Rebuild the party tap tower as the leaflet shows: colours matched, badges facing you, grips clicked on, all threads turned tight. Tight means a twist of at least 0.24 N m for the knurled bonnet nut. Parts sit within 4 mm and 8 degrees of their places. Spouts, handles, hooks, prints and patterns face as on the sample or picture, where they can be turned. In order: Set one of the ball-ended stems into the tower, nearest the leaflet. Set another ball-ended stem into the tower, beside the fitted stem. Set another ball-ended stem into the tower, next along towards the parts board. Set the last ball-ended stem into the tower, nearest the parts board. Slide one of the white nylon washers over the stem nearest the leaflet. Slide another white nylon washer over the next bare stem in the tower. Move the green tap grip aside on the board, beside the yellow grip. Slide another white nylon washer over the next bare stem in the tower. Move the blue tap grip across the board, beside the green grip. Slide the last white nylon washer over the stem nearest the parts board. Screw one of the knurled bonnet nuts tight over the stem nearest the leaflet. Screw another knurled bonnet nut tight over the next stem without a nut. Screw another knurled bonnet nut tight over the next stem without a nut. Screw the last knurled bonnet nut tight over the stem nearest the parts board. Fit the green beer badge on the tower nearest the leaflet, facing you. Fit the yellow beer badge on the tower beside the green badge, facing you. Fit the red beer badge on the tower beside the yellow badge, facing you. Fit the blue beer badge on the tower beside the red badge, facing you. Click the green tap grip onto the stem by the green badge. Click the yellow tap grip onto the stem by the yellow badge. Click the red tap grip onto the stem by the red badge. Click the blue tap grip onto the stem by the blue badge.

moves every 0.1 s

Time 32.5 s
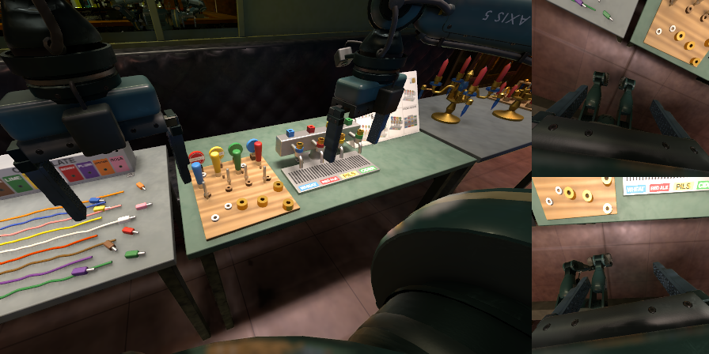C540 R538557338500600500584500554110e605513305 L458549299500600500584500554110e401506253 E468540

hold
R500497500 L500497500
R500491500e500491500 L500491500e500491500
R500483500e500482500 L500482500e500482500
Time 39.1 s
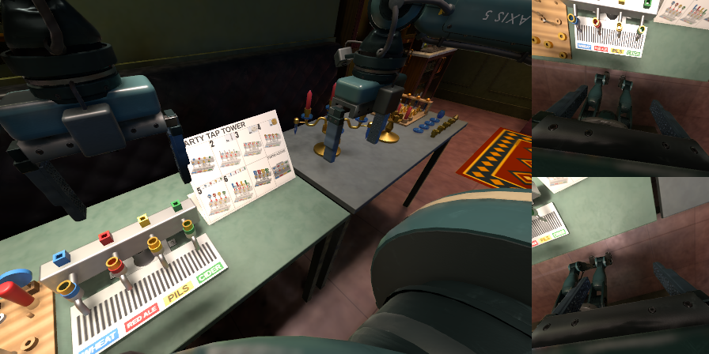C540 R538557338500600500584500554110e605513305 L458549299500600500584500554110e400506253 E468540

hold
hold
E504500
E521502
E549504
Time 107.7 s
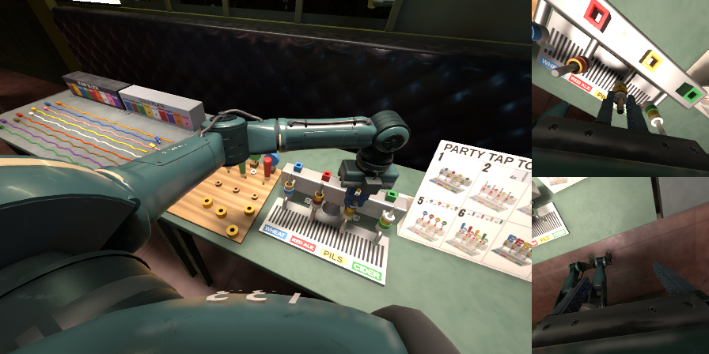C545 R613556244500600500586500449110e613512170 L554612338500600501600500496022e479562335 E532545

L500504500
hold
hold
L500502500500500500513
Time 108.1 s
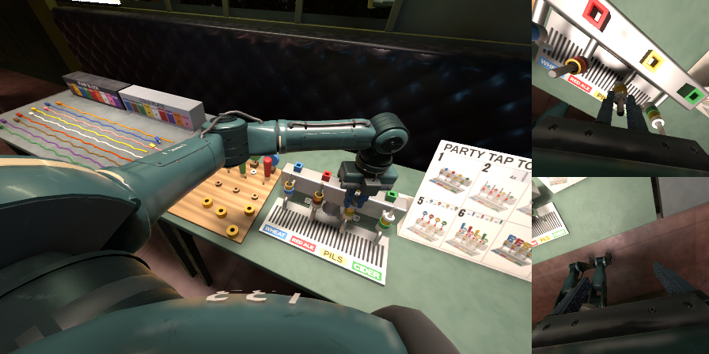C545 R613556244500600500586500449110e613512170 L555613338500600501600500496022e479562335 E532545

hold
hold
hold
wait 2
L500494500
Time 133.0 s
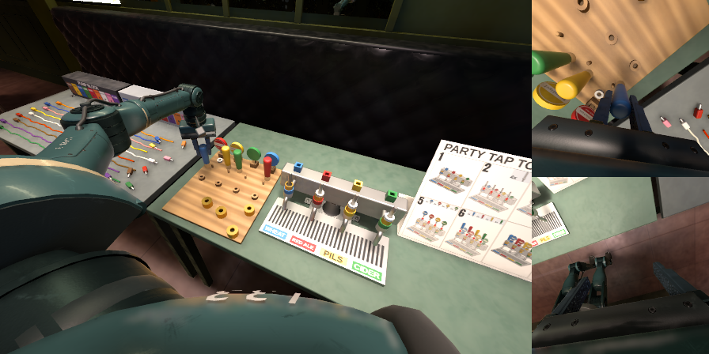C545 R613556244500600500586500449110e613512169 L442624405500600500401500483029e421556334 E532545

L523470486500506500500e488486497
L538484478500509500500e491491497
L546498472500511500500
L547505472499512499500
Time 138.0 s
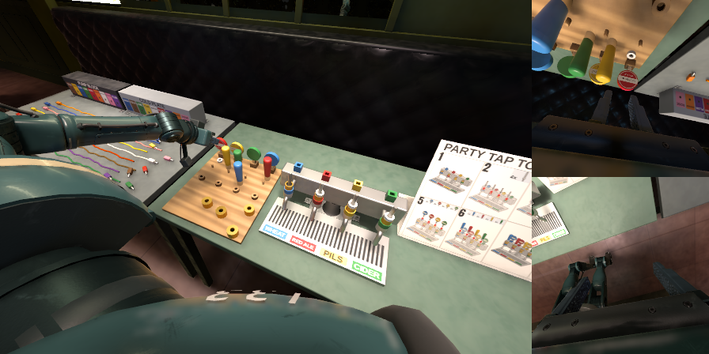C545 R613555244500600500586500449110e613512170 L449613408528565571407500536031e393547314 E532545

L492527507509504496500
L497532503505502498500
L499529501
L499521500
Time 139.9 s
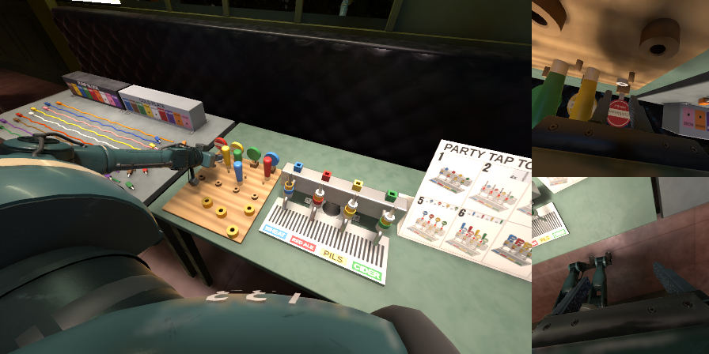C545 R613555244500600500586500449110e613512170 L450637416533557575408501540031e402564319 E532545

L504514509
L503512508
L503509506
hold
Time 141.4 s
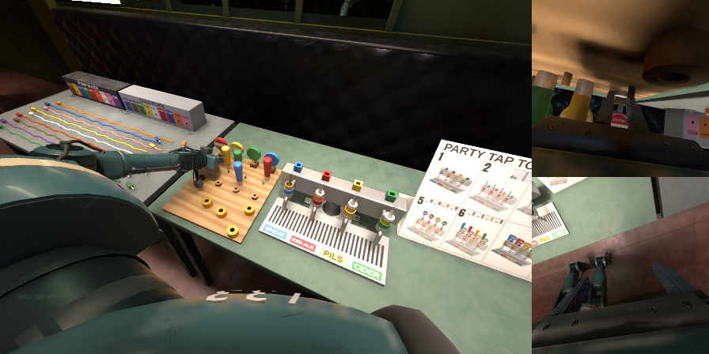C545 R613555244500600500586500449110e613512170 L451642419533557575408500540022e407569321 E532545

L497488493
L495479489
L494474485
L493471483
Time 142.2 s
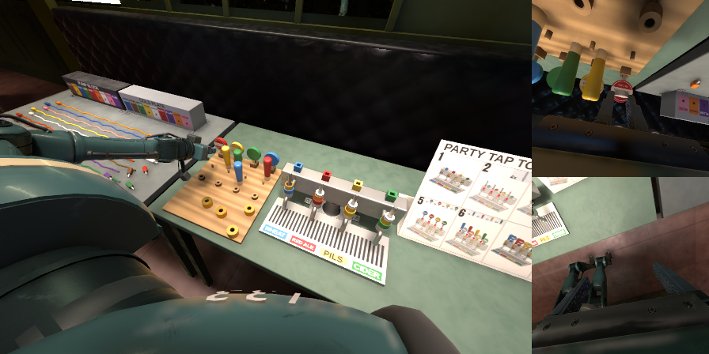C545 R613555244500600500586500449110e613512170 L447621408533557575408500540022e393551314 E532545

L527470478
L538476472500501500500
L543482469
L544484468
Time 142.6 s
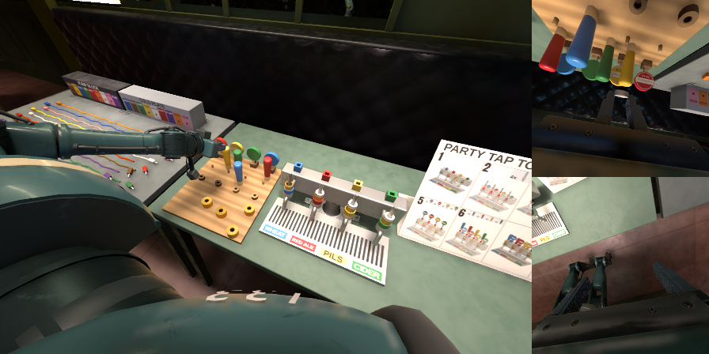C545 R613555244500600500586500449110e613512170 L461611397533557575408500540022e391547312 E532545

L545485468
L545485468500501500500
L545485468
L544486468
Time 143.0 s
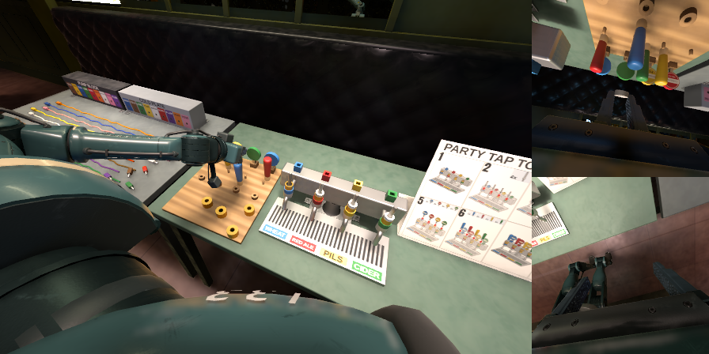C545 R613555244500600500586500449110e613512170 L480605384534557575409500541022e395551316 E532545

L544485467
L544485467
L544485468500501500500
L543486470
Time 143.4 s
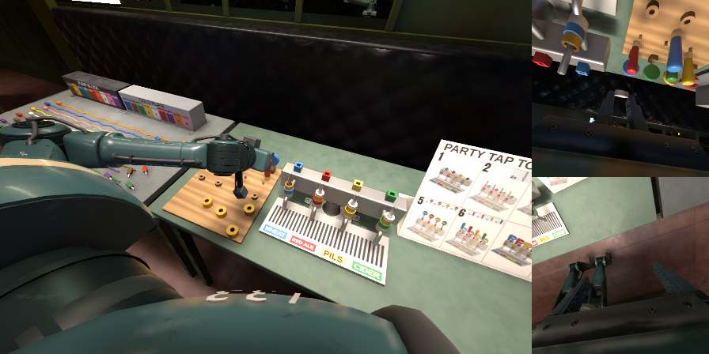C545 R613555244500600500586500449110e613512170 L499598370534558574409500542022e405559324 E532545

L540488471
L533493475
L525498481e528519508
L516503489
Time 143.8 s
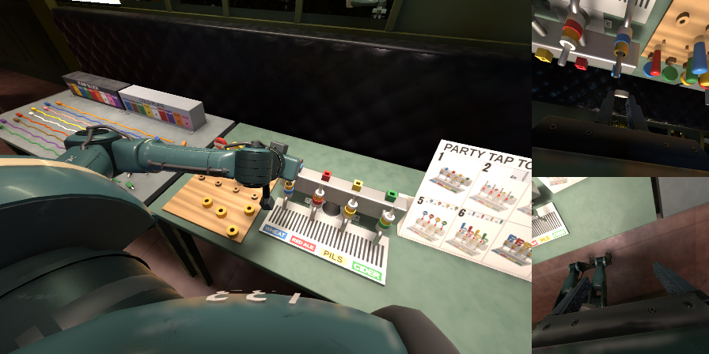C545 R613556244500600500586500449110e613512170 L512595360534557574409499542022e420568330 E532545

L507507495
L502506498
hold
hold
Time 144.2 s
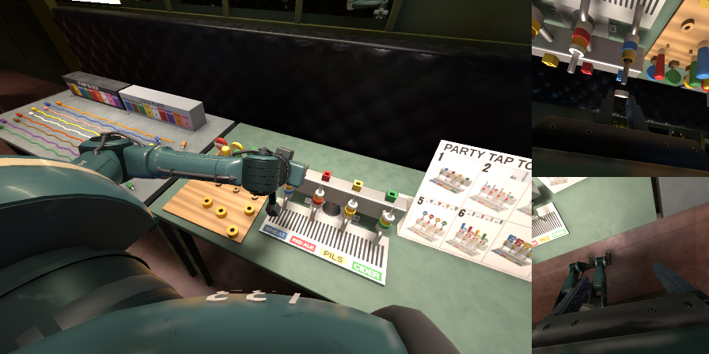C545 R613556244500600500586500449110e613512170 L515597358534558574409499543022e422570330 E532545

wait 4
L500504500
L500508500
L500510500
L500510500
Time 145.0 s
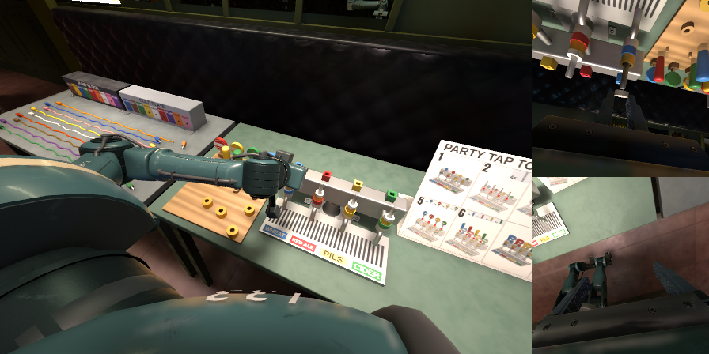C545 R613556244500600500586500449110e613512170 L515600358534558574409499542022e422571329 E532545

L500514500
L500518500
L500521500
L500521500
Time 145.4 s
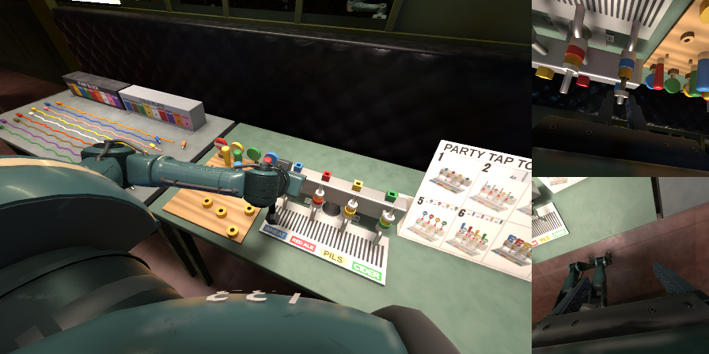C545 R613556244500600500586500449110e613512170 L515605358534558574409499542022e422574328 E532545

L500517500
L500512500
hold
hold
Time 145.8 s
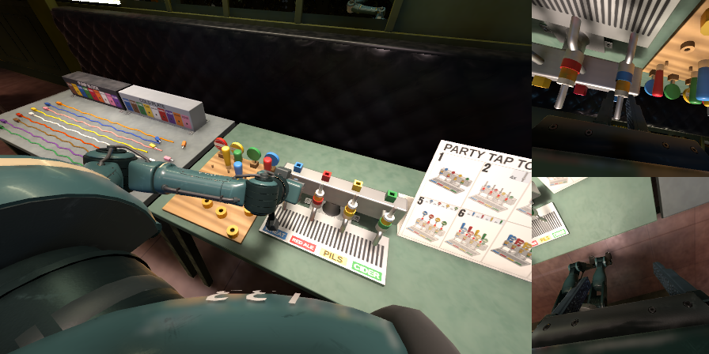C545 R613556244500600500586500449110e613512170 L515611358535557575409499542022e422575327 E532545

hold
L500503500499500500512
hold
L500501500500500500500
L500499500
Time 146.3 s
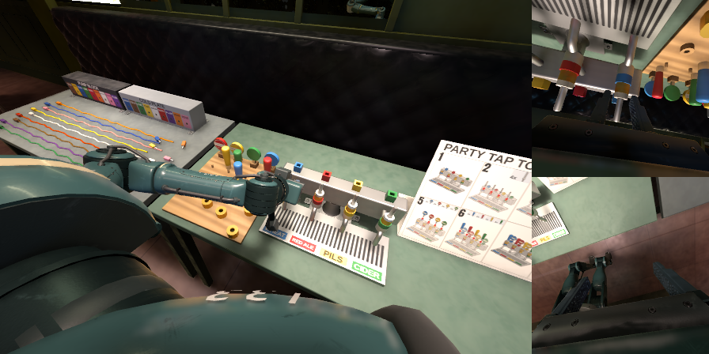C545 R613556244500600500586500449110e613512170 L515612358535557574409500542034e422575327 E532545

hold
hold
L497496495
L495491490
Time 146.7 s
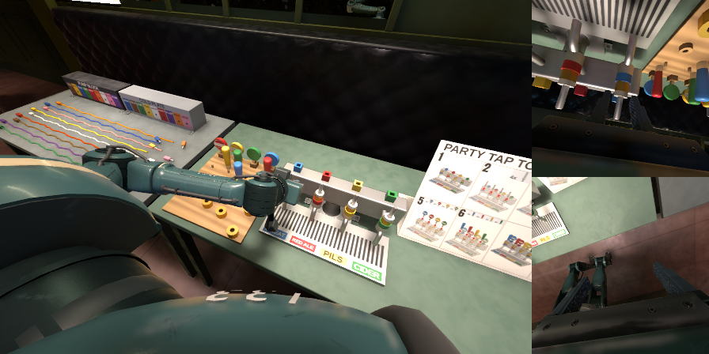C545 R613556244500600500586500449110e613512169 L515611357535557574409500542034e421575327 E532545

L492485483
L489481481500500500513
L489478487497499501500
L489481495493497503500
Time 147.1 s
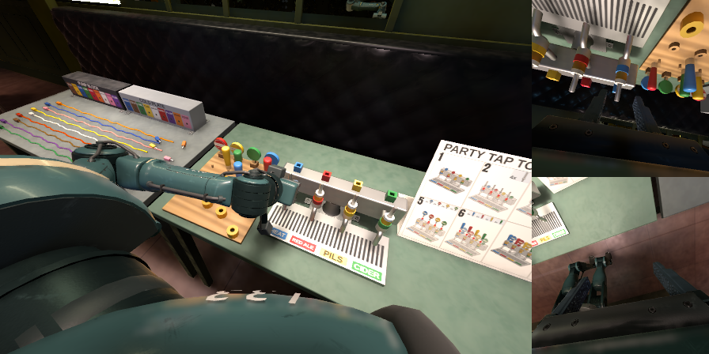C545 R613556244500600500586500449110e613512170 L511604351534559573409500542047e419573327 E532545

L486497501488495506500
L483515503484494507500
L482523505483494507500
L482524505483494507500
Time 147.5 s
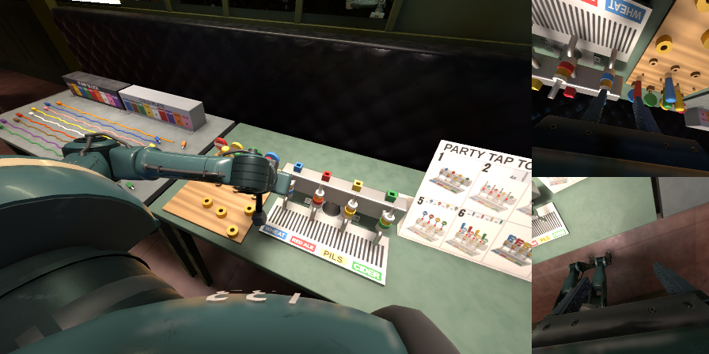C545 R613556244500600500586500449110e613512170 L503608352521577560406500534047e417569328 E532545

L482524504482494506500
L482523503482493506500
L481523503482493506500
L482523503482494505500
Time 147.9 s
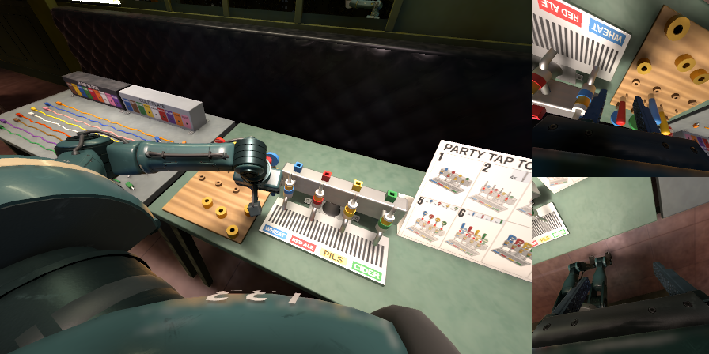C545 R613556244500600500586500449110e613512170 L497617353511590541403500526047e416568327 E532545

L482523502482494504500
L482522502482494504500
L483521502483494504500
L485520502484494503500
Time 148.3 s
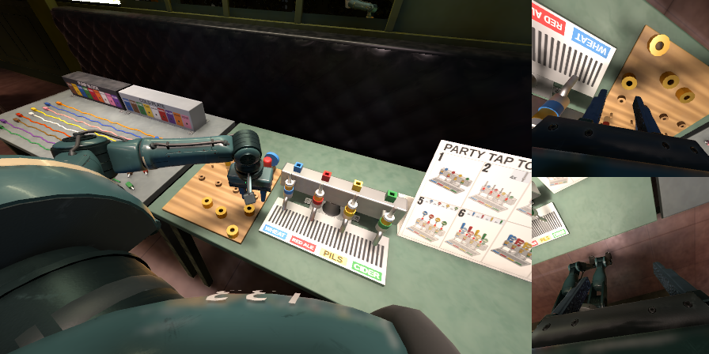C545 R613556244500600500586500449110e613512170 L489626354503599517401500517047e414568327 E532545

L487520501486495503500
L490519501489496502500
L494516501494498501500
L497512501498496500500
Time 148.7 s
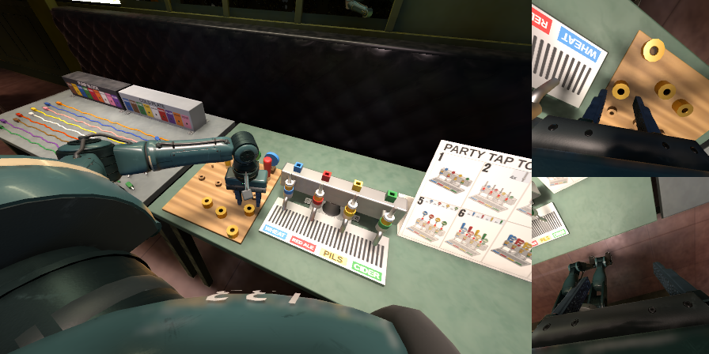C545 R613556244500600500586500449110e613512170 L485635354500600500401500511047e415570326 E532545

L499506500499477500500
L500501500500456500500
L500500500500445500500
L500500500500443500500
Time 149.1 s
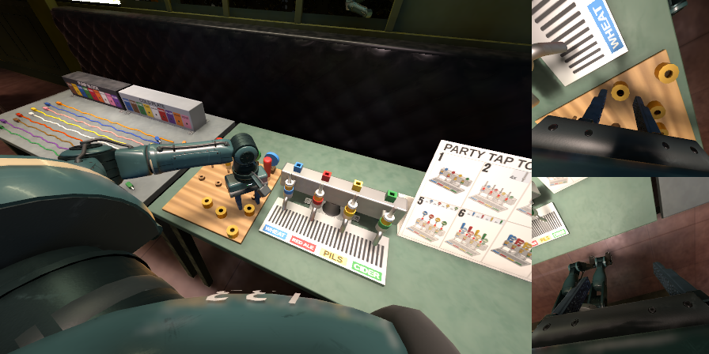C545 R613556244500600500586500449110e613512170 L485636354500600500413500450047e416572326 E532545

L500500500500443500500e501504499
L500500500500443500500
L500500500500443500500
L500500500500443500500
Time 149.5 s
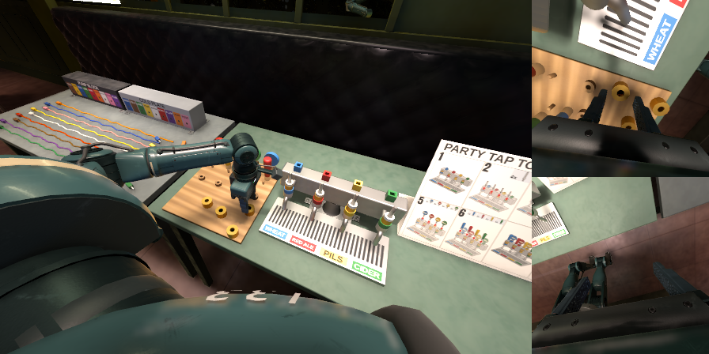C545 R613555244500600500586500449110e613512170 L485635354500600500478500402047e416574325 E532545

L500500500500443500500
L500500500500443500500
L500500500500443500500
L500500500500443500500
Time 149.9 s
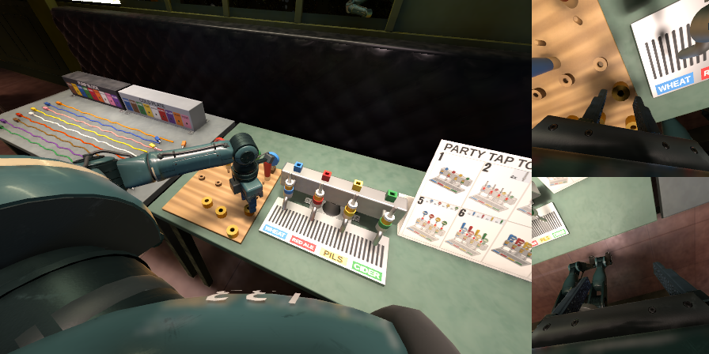C545 R613555244500600500586500449110e613512170 L485635354500600500557500418047e416577323 E532545

L500500500500443500500
L500500500500443500500e502506497
L500500500500443500500
L500500500500446500500
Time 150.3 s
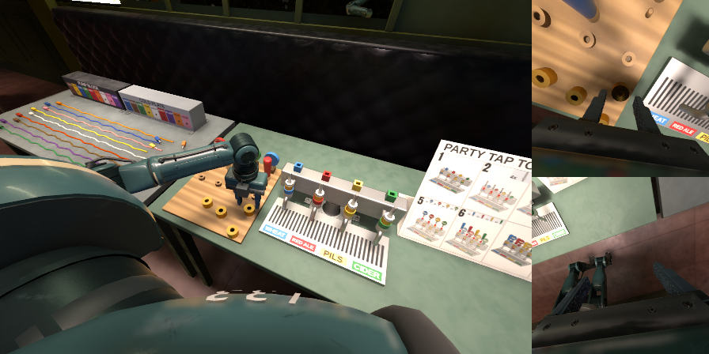C545 R613556244500600500586500449110e613512170 L485635354500600500599500487047e417580321 E532545

L500500500500466500500
L500500500500487500500
hold
hold
hold
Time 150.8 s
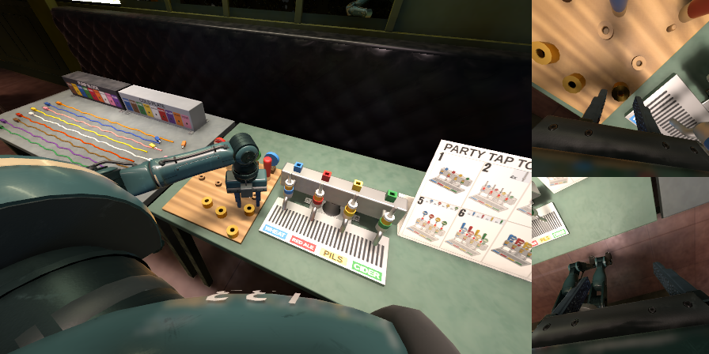C545 R613556244500600500586500449110e613512170 L485635354500600500600500508047e417582320 E532545

L500505500
L500510500
L500516499
L500519500
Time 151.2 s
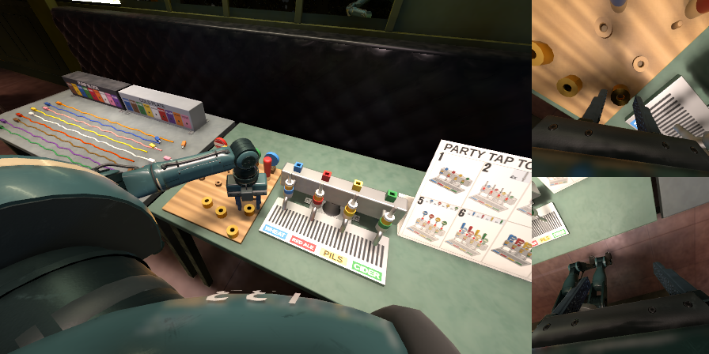C545 R613555244500600500586500449110e613512170 L485640354500600500600500507047e418583320 E532545

L500516500
L501509500
L500504500
hold
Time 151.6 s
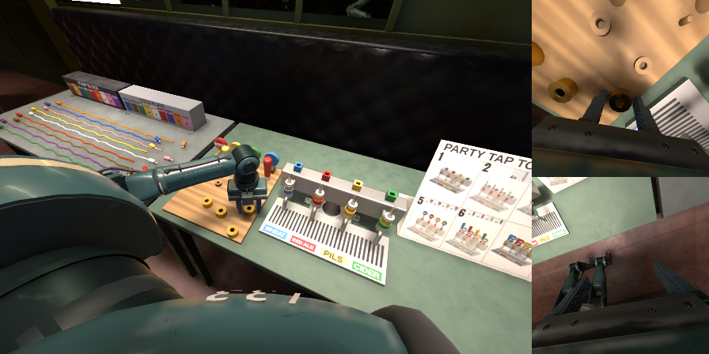C545 R613555244500600500586500449110e613512170 L485644354500600500600500507047e418585319 E532545

L500500500
L500500500500500500481
hold
hold
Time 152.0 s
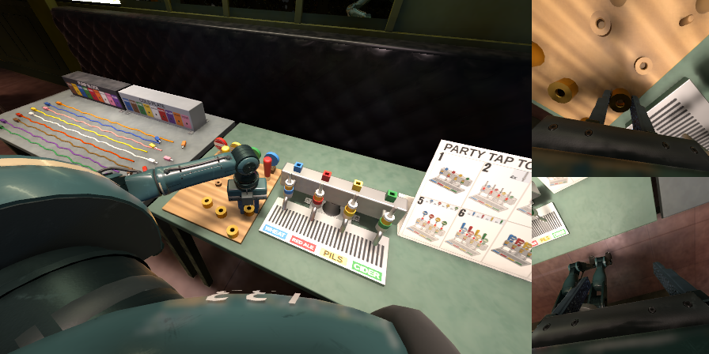C545 R613555244500600500586500449110e613512170 L485644354500600500600500507035e418585319 E532545

hold
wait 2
L500493500500500500504
L500484500
L501470501
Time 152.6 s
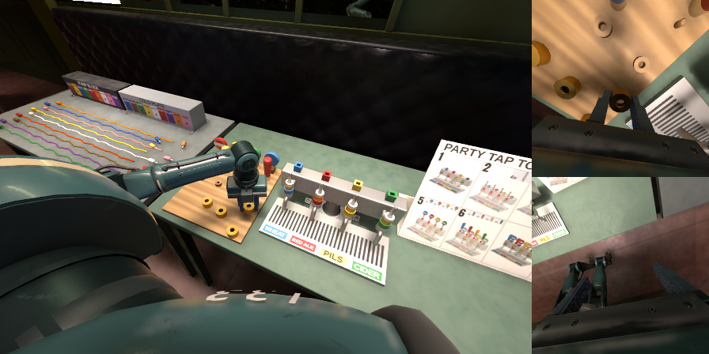C545 R613555244500600500586500449110e613512170 L485640354500600500600500507035e418584319 E532545

L501458500
L501448500
L503445499500499500500
L514448496500495500500e512483517
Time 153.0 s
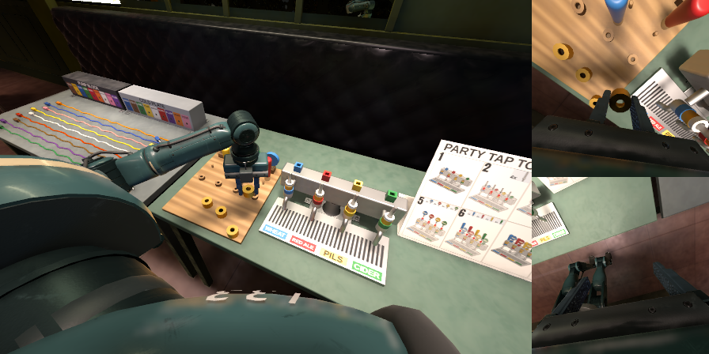C545 R613555244500600500586500449110e613512170 L486618354500600500600500509035e418578323 E532545

L527455492500491500500e521480522
L541467488499488500500e532482524
L550479485499485499500e540484523
L554486484500483500500e545483521
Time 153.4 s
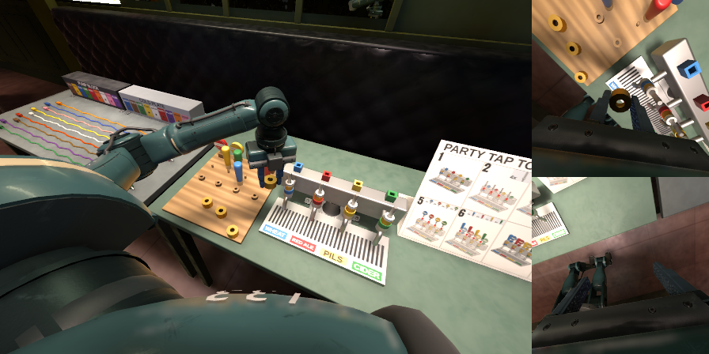C545 R613556244500600500586500449110e613512170 L504605349500600500596500528035e430571333 E532545

L555487484500482500500e547479519
L555487483500483499500e547478515
L554487483500483499500e549481510
L554487483500482499500e552483505
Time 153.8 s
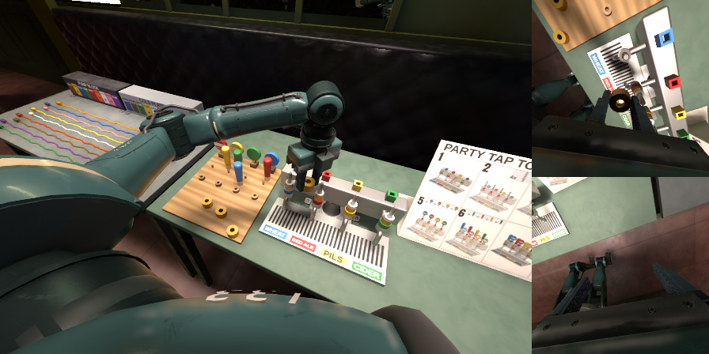C545 R613556244500600500586500449110e613512170 L527600342499600500586500551035e451562339 E532545

L554487483500482499500e552482501
L555486483500483499500e553485496
L554486484500483500500e554490490
L554487484500483500500e554491485
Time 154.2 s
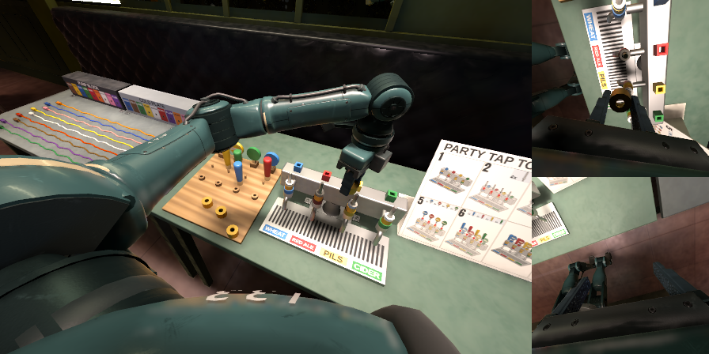C545 R613556244500600500586500449110e613512170 L550594335499600500570500571035e474556338 E532545

L554488484500483500500e553487481
L551492484501483500500
L547497485501485499500
L534509489500489499500
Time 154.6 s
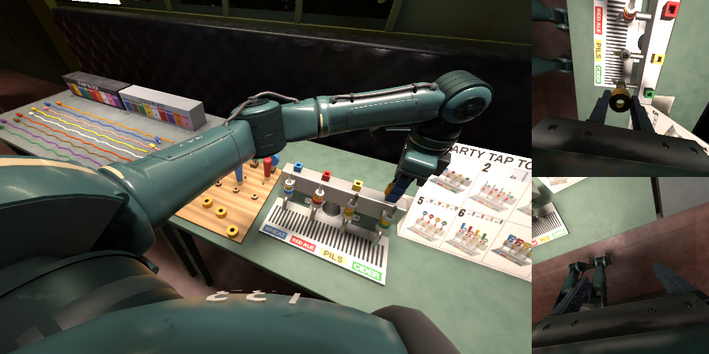C545 R613556244500600500586500449110e613512170 L571592329499600501552500585035e495551329 E532545

L520519494500493499500
L509520498
L503514500
L500507500
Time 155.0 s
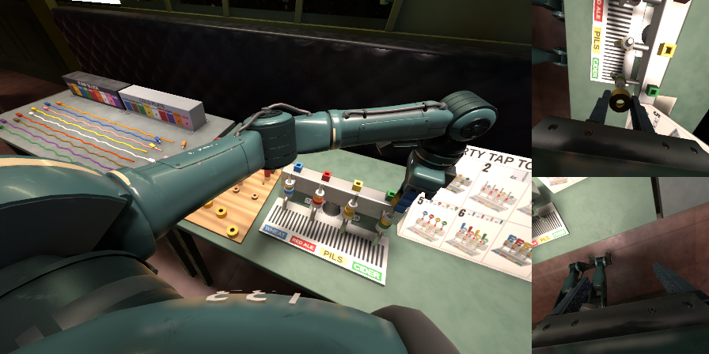C545 R613556244500600500586500449110e613512170 L574599328500600501548500588035e500554325 E532545

hold
hold
L500506500
L500512501
L500516501
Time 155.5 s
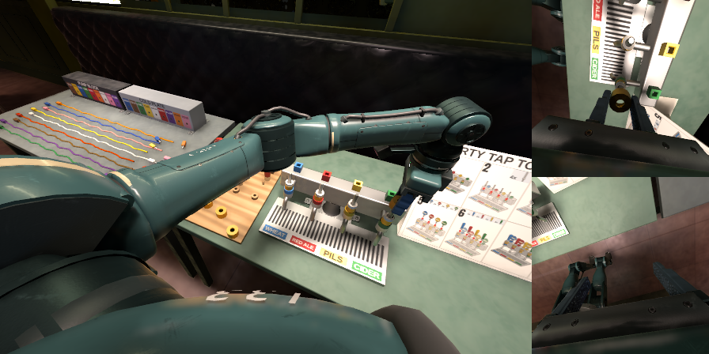C545 R613556244500600500586500449110e613512170 L574601328500600501548499587035e500556325 E532545

L500517500
L500517499
L500517500
L500515500
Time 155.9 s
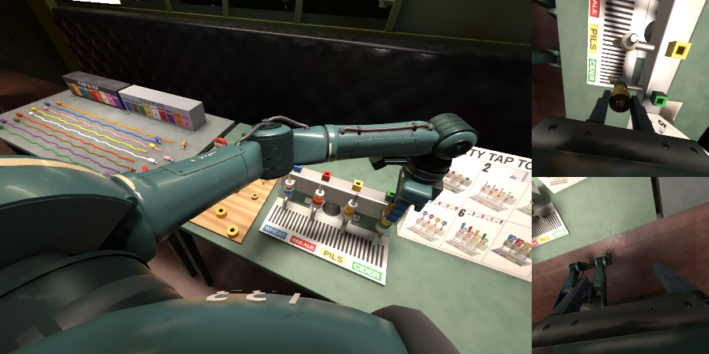C545 R613556244500600500586500449110e613512170 L574609328500600501548500587035e499560324 E532545

L500512500
L500510500
L500508500
L500504500
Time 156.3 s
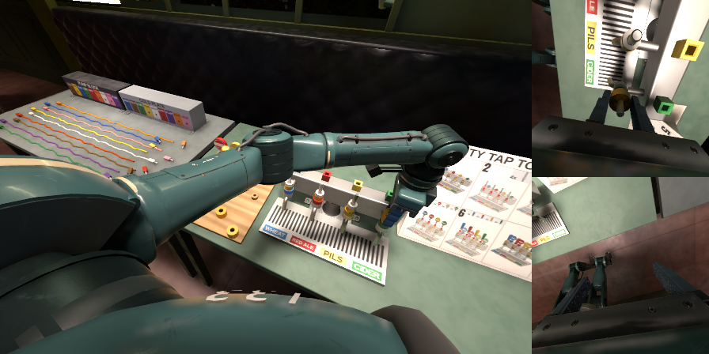C545 R613556244500600500586500449110e613512170 L574613328500600501548500587035e499562323 E532545

hold
hold
L500501500500521500500e500495502
L500501500500543500500
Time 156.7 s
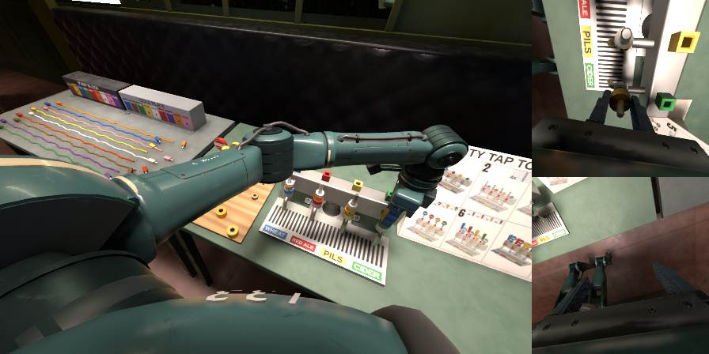C545 R613556244500600500586500449110e613512170 L574613328500600500565500576035e499561324 E532545

L500501500500554500500
L500501500500554500500
L500501500500554500500
L500501500500554500500e500494502
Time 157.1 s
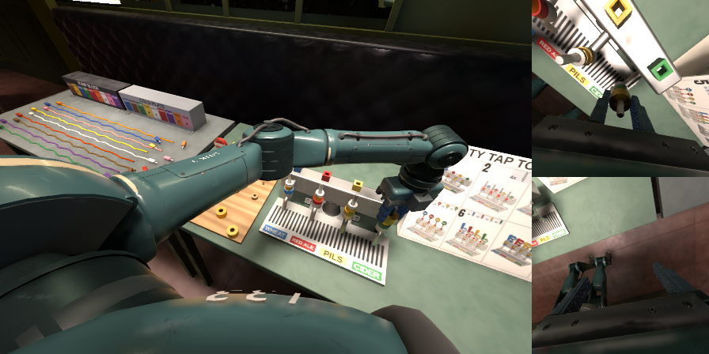C545 R613556244500600500586500449110e613512170 L574613328500600501598500517035e499560324 E532545

L500501500500554500500
L500501500500555500500
L500501500500555500500
L500501500500554500500
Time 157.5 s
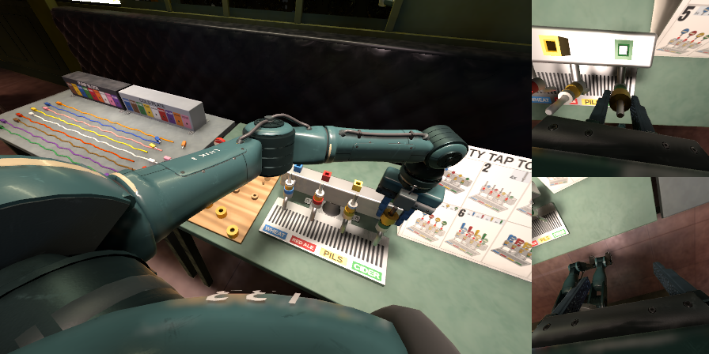C545 R613556244500600500586500449110e613512170 L574613328500600501575501434035e499558325 E532545

L500501500500554500500e501496501
L500501500500554500500
L500501500500554500500
L500501500500555500500
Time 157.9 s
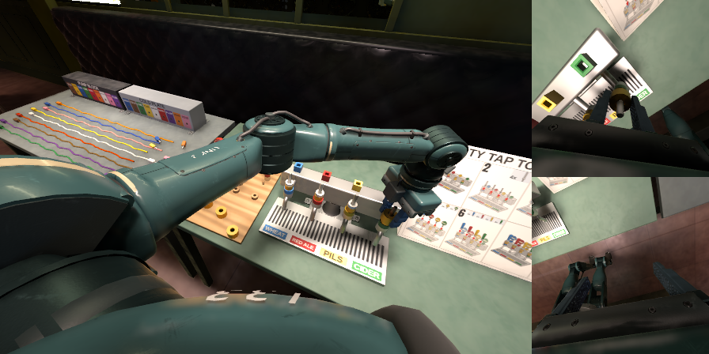C545 R613556244500600500586500449110e613512170 L574613328500600501507501400035e499556325 E532545

L500500500500555500500e500495501
L500500500500554500500
L500500500500554500500
L500500500500554500500
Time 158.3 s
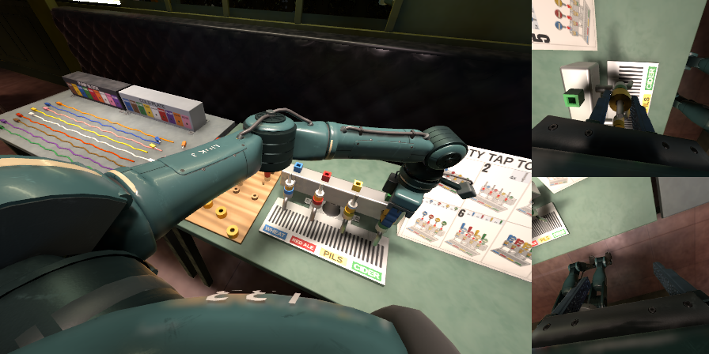C545 R613556244500600500586500449110e613512170 L574614328500600501434500425035e499555325 E532545

L500500500500554500500
L500500500500554500500e501495501
L500500500500554500500
L500500500500554500500
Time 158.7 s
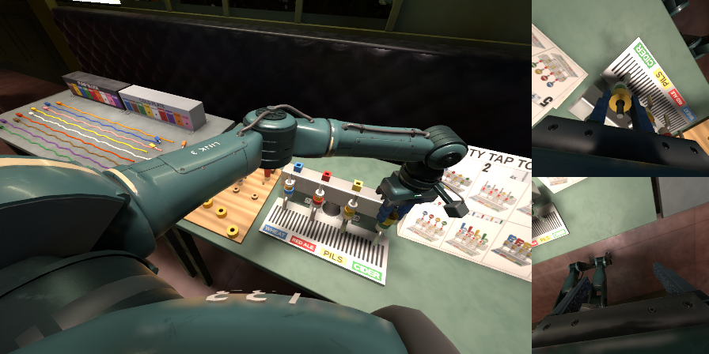C545 R613556244500600500586500449110e613512170 L574613328500600500400500494035e499554326 E532545

L500500500500554500500
L500500500500554500500
L500500500500554500500e502497500
L500500500500554500500
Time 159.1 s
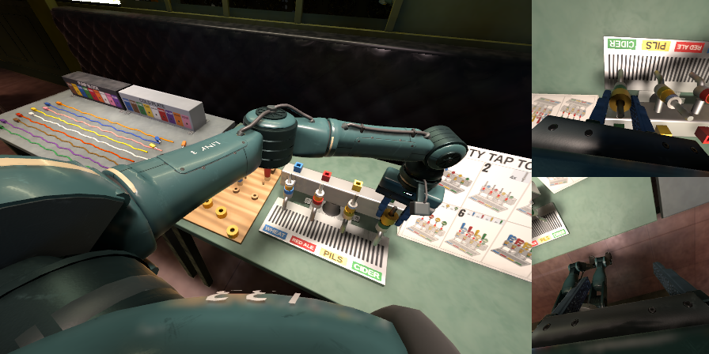C545 R613556244500600500586500449110e613512170 L574614328500600500425499566035e500554326 E532545

L500500500500555500500
L500500500500551500500
L500500500500532500500
L500500500500512500500
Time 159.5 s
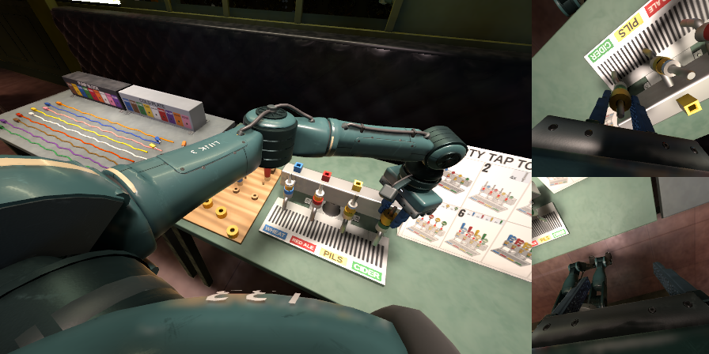C545 R613556244500600500586500449110e613512170 L574614328500600500474499597035e500553326 E532545

hold
hold
L501500500500501500510
L501500500500501500508
L500500500
